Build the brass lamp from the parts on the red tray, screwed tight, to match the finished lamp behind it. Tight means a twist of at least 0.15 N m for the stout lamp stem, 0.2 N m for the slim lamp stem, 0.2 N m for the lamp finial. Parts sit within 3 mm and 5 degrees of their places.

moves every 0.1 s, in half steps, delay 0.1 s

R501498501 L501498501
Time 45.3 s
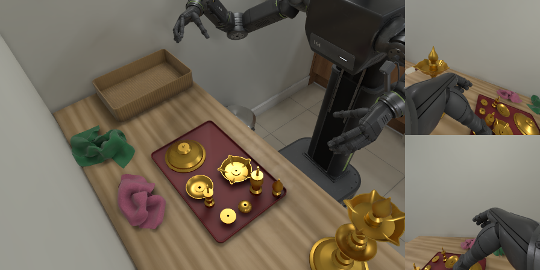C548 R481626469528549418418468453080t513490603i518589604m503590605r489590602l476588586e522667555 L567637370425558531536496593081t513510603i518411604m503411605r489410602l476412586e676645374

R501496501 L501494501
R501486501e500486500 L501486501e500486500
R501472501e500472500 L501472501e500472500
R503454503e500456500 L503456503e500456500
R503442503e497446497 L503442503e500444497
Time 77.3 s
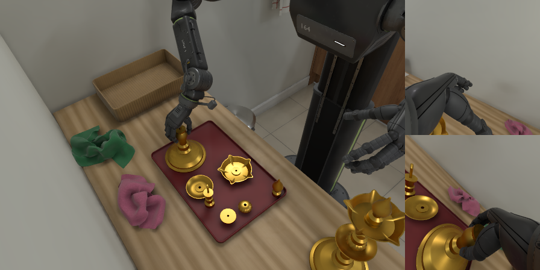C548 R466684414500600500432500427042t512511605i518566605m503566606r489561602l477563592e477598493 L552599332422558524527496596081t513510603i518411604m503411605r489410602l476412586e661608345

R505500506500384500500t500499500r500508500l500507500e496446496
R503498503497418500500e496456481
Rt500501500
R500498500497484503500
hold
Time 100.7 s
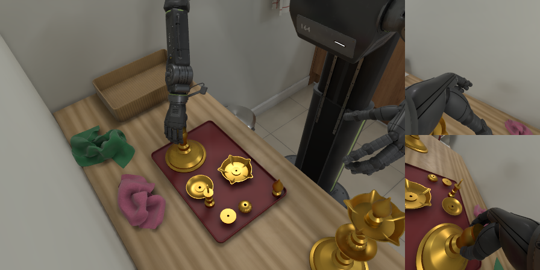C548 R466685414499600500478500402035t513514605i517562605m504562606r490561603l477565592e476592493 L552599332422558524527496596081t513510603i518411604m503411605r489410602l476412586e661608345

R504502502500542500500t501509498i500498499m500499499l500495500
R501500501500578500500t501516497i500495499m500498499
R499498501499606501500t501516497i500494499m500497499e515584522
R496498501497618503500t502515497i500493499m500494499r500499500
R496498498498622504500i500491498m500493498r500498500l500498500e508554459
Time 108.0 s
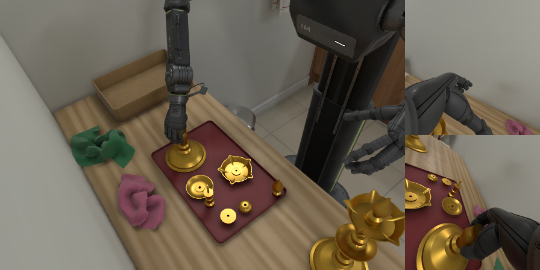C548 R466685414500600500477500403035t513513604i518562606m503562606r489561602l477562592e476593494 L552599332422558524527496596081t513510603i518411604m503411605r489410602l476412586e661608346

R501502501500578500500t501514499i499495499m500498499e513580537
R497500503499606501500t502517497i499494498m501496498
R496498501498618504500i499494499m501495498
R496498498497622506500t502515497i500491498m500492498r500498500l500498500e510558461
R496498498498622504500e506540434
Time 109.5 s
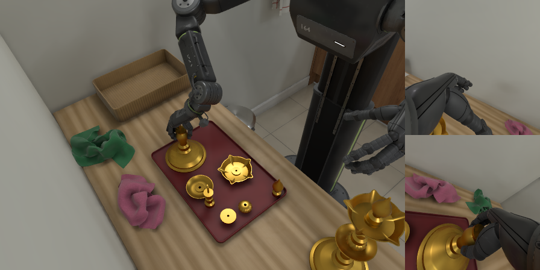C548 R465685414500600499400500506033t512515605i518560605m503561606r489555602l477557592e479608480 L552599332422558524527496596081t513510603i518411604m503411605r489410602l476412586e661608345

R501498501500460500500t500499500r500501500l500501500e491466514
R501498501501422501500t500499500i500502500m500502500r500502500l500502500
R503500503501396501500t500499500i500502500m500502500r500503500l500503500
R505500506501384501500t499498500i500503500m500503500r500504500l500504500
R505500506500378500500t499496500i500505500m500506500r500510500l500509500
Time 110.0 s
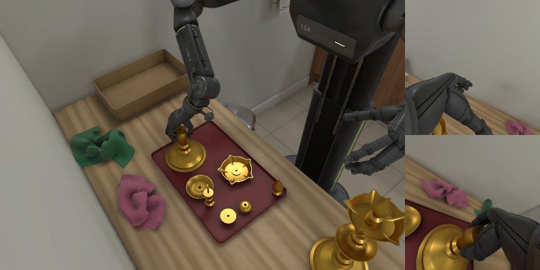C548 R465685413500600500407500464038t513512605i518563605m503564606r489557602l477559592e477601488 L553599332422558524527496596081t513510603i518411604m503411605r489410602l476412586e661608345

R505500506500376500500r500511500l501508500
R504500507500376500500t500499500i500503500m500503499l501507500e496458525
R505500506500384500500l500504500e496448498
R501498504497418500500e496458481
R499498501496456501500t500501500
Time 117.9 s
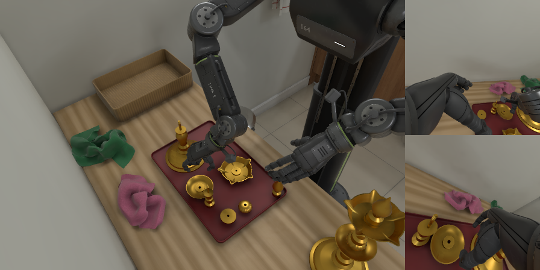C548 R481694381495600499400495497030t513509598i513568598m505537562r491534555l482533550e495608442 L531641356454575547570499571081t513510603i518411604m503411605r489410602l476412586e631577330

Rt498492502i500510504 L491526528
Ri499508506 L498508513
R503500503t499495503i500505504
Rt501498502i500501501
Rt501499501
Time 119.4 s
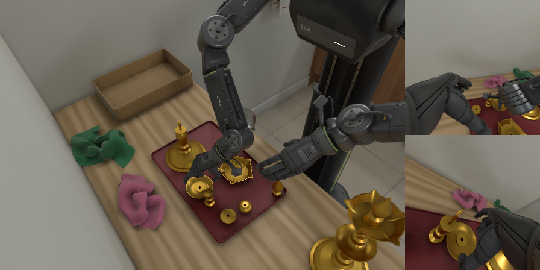C548 R483698378494600499400494497058t512502599i519599598m504548585r490542577l480539568e498610440 L530647360457577548574500567081t513510603i518411604m503411605r489410602l476412586e626577330

Ri501506498m500511506r500509507l500507506
Ri501505497m500511506r500510506l499508505
Ri501506497m500512505r500510506l499509505
Rm500513504r499511505l499509504
Ri500503498m499513503r499512504l499510503
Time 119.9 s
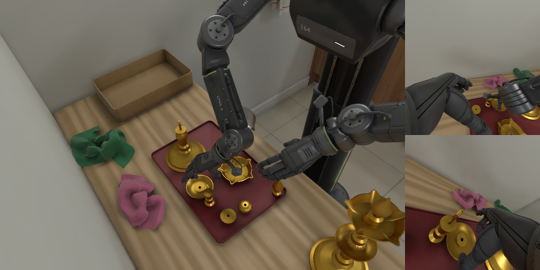C548 R483698378494600499400494497072t513502599i520608594m504565595r490557588l479552577e498610440 L530647360457577548574500567081t513510603i518411604m503411605r489410602l476412586e626577330

R500504503m499514502r499512503l499510502
R500508503m500512501r500513502l499508502e504518504
R500512503m500510501r500510502l499506502e505526506
R501514504m500507501r500508502l500504502e507528504
R501518504m500505502r500505502l500504502
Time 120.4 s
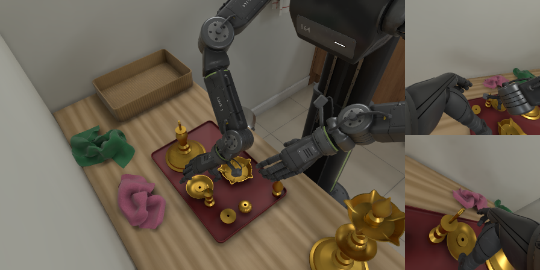C548 R483700378494600499400494497080t512502599i520609593m504586598r489576593l478565581e499613441 L530647360457577548574500567081t513510603i518411604m503411605r489410602l476412586e626577329

R501518504500500500500m500505502r500505502l500504502
R501520501m500505501r500505502l500504502
R500520503m500505501r499505502l499504501e511524500
R500520503m500505501r499505501l499504501e511528503
R501518504m500505501r500505501l499504501e510530505
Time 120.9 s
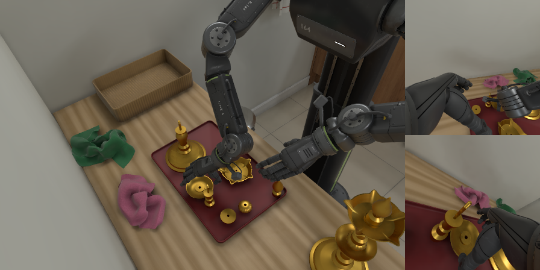C548 R483704378494600500400494497080t512502599i520609593m504593601r489584596l477571584e501618441 L530647360457577548574500567081t513510603i518411604m503411605r489410602l476412586e626577330

R501518504m500505500r500505501l500504501e511528506
R501518504m500505500r500505501l500504501e513526502
R500516503m500505500r500505500l500504500e513524502
R501514501m500505500r500505500l499504500e513522502
R500512503m500505500r500505500l499504500e511522503
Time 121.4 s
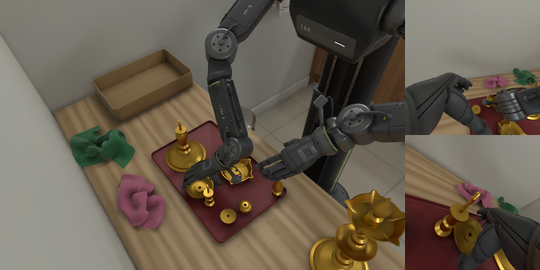C548 R483708378494600500400494497080t512502599i520609593m504602601r489593597l476579585e503623442 L530647360457577548574500567081t513510603i518411604m503411605r489410602l476412586e626577330

R500512503m500505499r499505500l499504500e511522503
R500510503m500505499r499505500l499504500e511520503
R501510504m500505499r499505499l499504500e511520503
R501508504r500505499l499504499e510520502
R501508504r500505498l499504499e508516503
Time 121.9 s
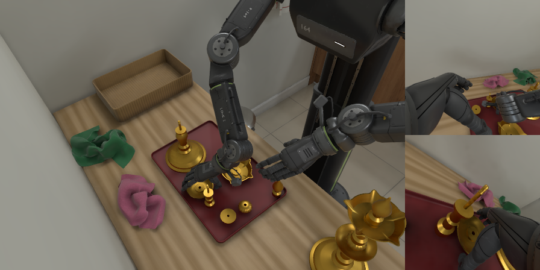C548 R483710378494600500400494497080t513502599i520609593m503610600r487600596l475585585e504627443 L530647360457577548574500567081t513510603i518411604m503411605r489410602l476412586e626577330

R500506503r500505498l499505498e508516503
Rr500505498e508514503
Rl499504498
R500504503r500503499l499503498
Rl500503498
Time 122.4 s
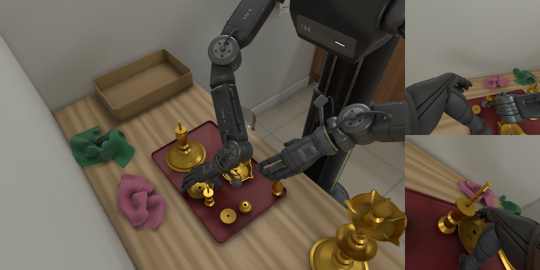C548 R483711378494600500400494497080t512502598i520609593m503611600r487608594l473591582e505629444 L530646360457577548574500567081t513510603i518411604m503411605r489410602l476412586e626577329

Rl500503499
hold
Rl499502498
Ri498493505m500488505r501488506
Ri498490507m500484507r502485508
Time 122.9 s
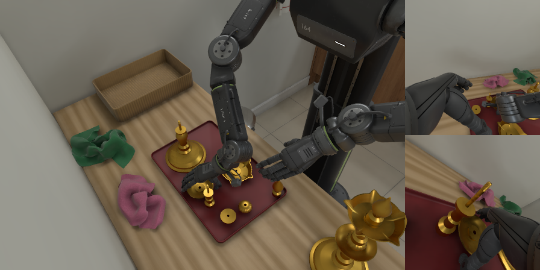C548 R483711378494600500400494497080t511502598i520608594m503608601r488607595l473595581e505629444 L530647360457577548574500567081t513510603i518411604m503411605r489410602l476412586e626577329

Ri498489507m500484506r501485507
Ri499487506m500483504r501488504
Ri499486506m499483503r500491502
Ri499487505m499483503r501490502
Rm499483502r501489502
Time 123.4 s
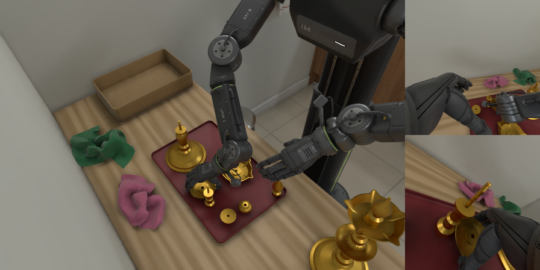C548 R482711378493600500400493497078t512500599i518590604m503591607r489586603l473594581e505629444 L530647360457577548574500567081t513510603i518411604m503411605r489410602l476412586e626577329

Ri499488503m499483502r502489501
Ri499487503m500483501r502491500
Ri499487503m500483501r502493500
Ri499489503m501483501r502495499
Rr502496499
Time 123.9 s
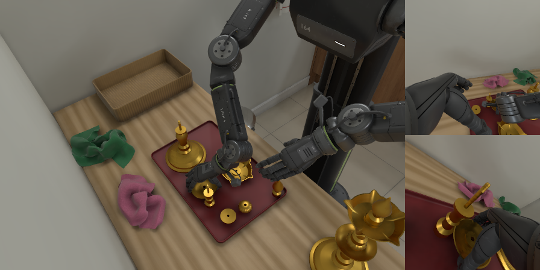C548 R482711378493600500400493497074t513499599i518586605m503586607r489581602l473595581e505629444 L530647360457577548575500567081t513510603i518411604m503411605r489410602l476412586e626577329

hold
hold
R507504502
R507500502
R507492502
R507482502
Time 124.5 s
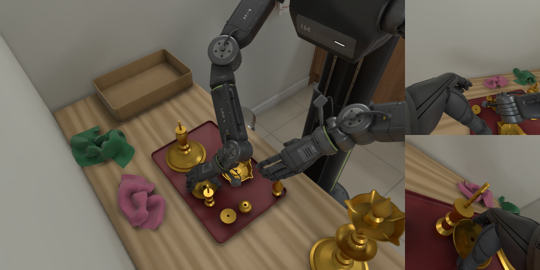C548 R482710378493600499400493497073t513498599i518585606m503583608r489581602l473595581e505628444 L530647360457577548574500567081t513510603i518411604m503411605r489410602l476412586e626577330

R504468502
R503454503
R501446504
R498444504
R500458503
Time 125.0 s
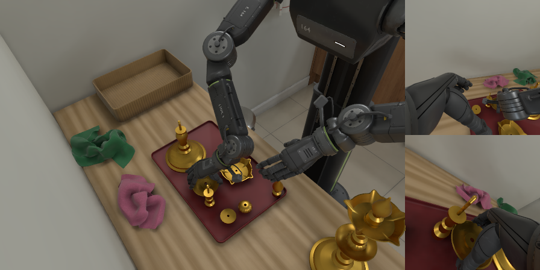C548 R483703378494600499400494497072t513497599i518583606m503580608r490580602l472595580e500624446 L530647360457577548574500567081t513510603i518411604m503411605r489410602l476412586e626577330

R500476503
hold
hold
hold
hold
R494486517499492501500
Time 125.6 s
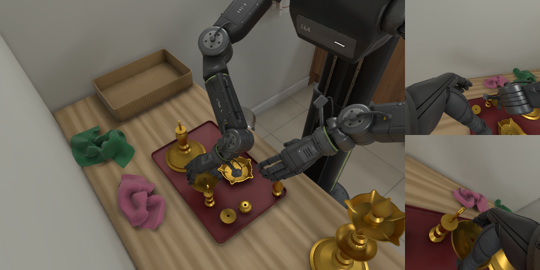C548 R483699378494600499400494497072t513497599i518583606m503580608r490580602l472596580e498623447 L530647360457577548574500567081t513510603i518411604m503411605r489410602l476412586e626577330

R489472532497482503500e458474540
R482450550493470504500e433450563
R480432563491462505500e423424576
R481418567491458505500e425414587
R485410563491458503500e435414594
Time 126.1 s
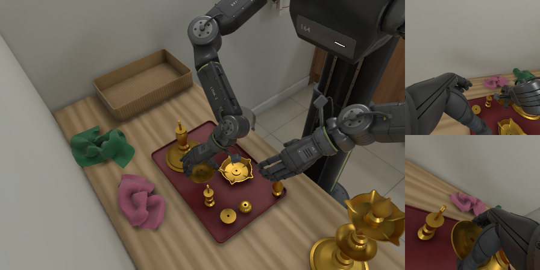C548 R479689387491599493403489477072t513497599i518583606m503580608r490580602l472596580e486612460 L530647360457577548575500567081t513510603i518411604m503411605r489410602l476412586e626577330

R487404553491458503500e448420596
R489402546490456501500
R485402545490456501500
R482406548487456501500
R473418556487456501500
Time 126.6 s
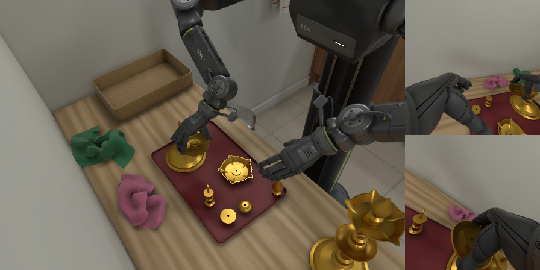C548 R477671396493599485413486452072t513497599i518583606m503580608r490580602l472596580e477597481 L530647360457576548575500567081t513510603i518411604m503411605r489410602l476412586e626577330

R464432564487456501500
R457454571486458500500
R453474575487460498500i500507498m500492500r499505501
R460496565490466498500i499507498m500493499
R469512549492474500500i499507498r498505501
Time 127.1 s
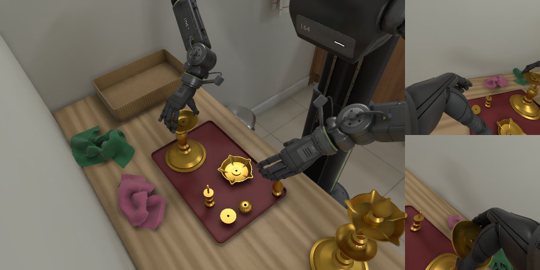C548 R469661409499597474431481430073t513497599i518586605m503580608r490583602l472596580e478591507 L530646360457577548575500567081t513510603i518411604m503411605r489410602l476412586e626577330

R484514529494484500500t499504500i500505498m501492499r499501500
Rt499503500i500498501r500498500
hold
hold
R501498501
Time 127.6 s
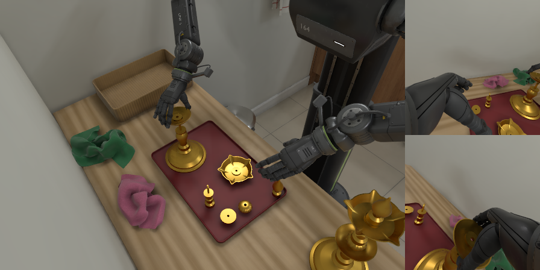C548 R466663413502596471438478424074t513498599i517588605m503581607r489583603l472596580e479592511 L530647360457577548574500567081t513510603i518411604m503411605r489410602l476412586e626577329

hold
R503500500504500502500
R507504499513500507500
R507508499515500510500
R507510499
R504512499e495496480
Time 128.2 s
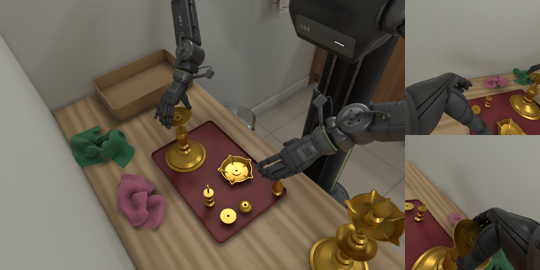C548 R466664413498597477439481423074t513498599i517588605m503581607r489583603l472596580e478591508 L530647360457577548574500567081t513510603i518411604m503411605r489410602l476412586e626577329

R503512500e496498487
R501512501e498502489
R503512503e499506493
R503508503e500510497
R501504501e500508497
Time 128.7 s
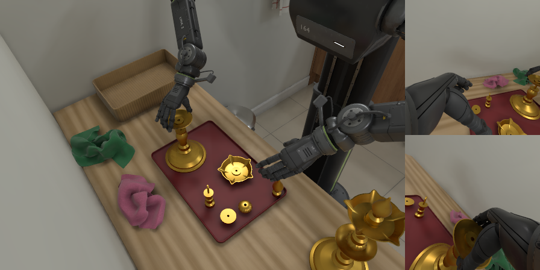C548 R466667413497598478439481423074t513498599i517588605m503581607r489583603l472596580e478592506 L530647360457577548574500567081t513510603i518411604m503411605r489410602l476412586e626577330

Re499500496
hold
hold
hold
R503510503503500500500
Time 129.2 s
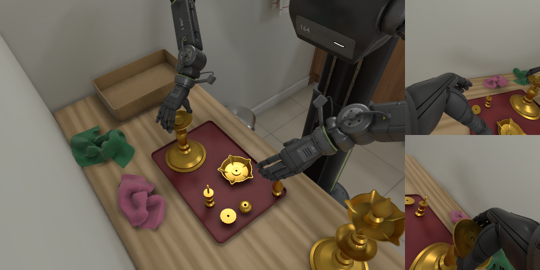C548 R466668413497598478439481423074t513498599i517588605m503581607r489583603l472596580e478592506 L530647360457577548574500567081t513510603i518411604m503411605r489410602l476412586e626577330

R503520503
R503530503
R501532501
R503532503
R503528503
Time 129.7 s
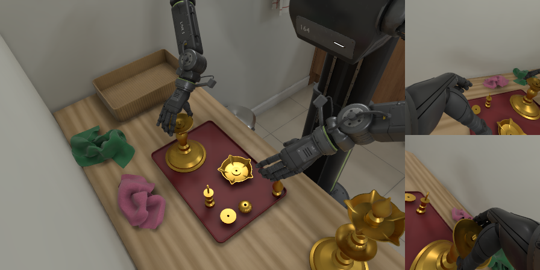C548 R466673413497598480439482423074t513498599i517588605m503581607r489583603l472596580e478596505 L530647360457577548574500567081t513510603i518411604m503411605r489410602l476412586e626577330

R503518503
hold
R501500501
hold
hold
Rt500501500i501509496m500512499r500511498
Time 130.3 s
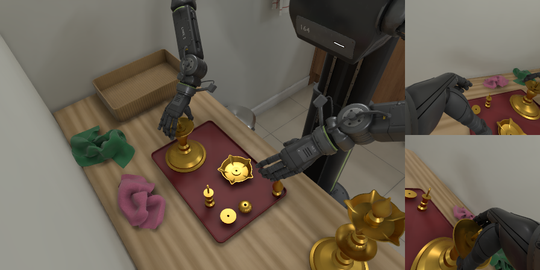C548 R466676413497598479439482423074t513498599i517588605m503581607r489583603l472596580e478598505 L530647360457577548574500567081t513510603i518411604m503411605r489410602l476412586e626577330

Ri502507497m500516497r499516495
Ri502506497m501516496r499515495
Rt500499500i501506497m500516495r499514493
Rt500499500i500507497m500510497r499510495
R501500501t500501500m500506499r499508496
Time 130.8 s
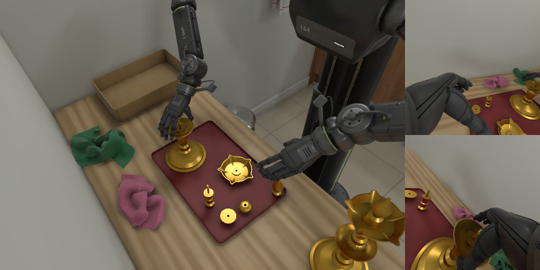C548 R466676413497598479439482423080t513498599i519595602m504604602r488605595l472596580e478597505 L530647360457577548574500567081t513510603i518411604m503411605r489410602l476412586e626577330

Rt500501500i500507496m500504499
Ri501508495m500504499r500502499
Ri501509494m500504499
hold
hold
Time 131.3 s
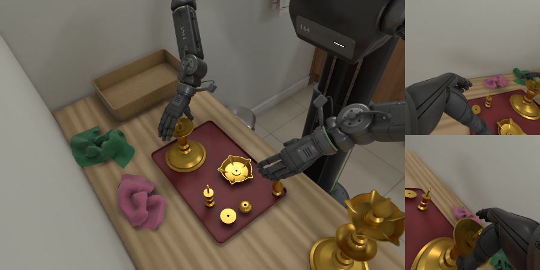C548 R466676413497598479439482423080t514498599i520607594m504611601r487609593l472596580e478598505 L530647360457577548574500567081t513510603i518411604m503411605r489410602l476412586e626577330

R504498504 L473486498
R505498506 L444470496500502500500
R507498510 L411456493
R507496513 L393448491
R507478510i500501499 L384442491
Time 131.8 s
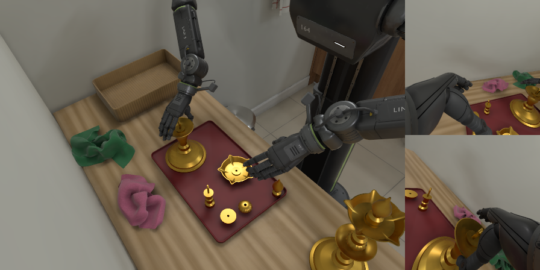C548 R467676414497598480439482423080t513498599i520608594m504611601r487609593l472596580e478598506 L517641358458577549575499566081t513510603i518411604m503411605r489410602l476412586e614570330

R507454507m500500499 L384438491
R513434499497502497500 L394440490
R526428489495506491500 L410448492499498501500
R553454469491514484500e495486480 L441464495
R579490447485522478500 L470480498
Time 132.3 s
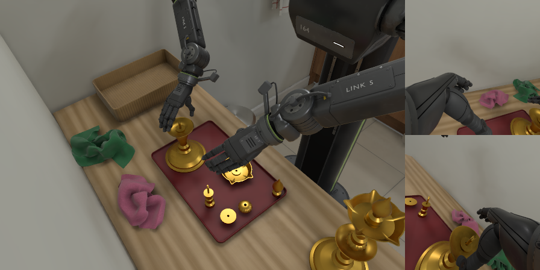C548 R471665413500597477436483425080t513498599i520609593m504611600r487609593l472596580e478592508 L496630357458577548575500566081t513510603i518411604m503411605r489410602l476412586e595558337

R594520431482528475500
R597534422479532475500
R593542418479534475500e504582408
R587546415478536477500e513586400
R582552412478538480500e524592395
